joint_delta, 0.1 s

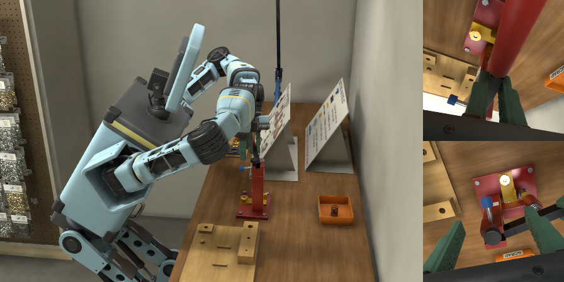R joints 152 16 -89 97 -61 95 -97, 433 -12 238, 0 0 -100, 0 100 0, 74. L joints -16 136 64 118 125 -53 -15, 458 96 191, 10 -48 -87, 98 21 0, 14. Torso joints 314. Base. Camera 617 -1642 1041, -16 89 -42, 99 17 -3

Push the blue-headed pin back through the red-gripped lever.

R500500500501500500501500 L479499514479519487448486 B500500500
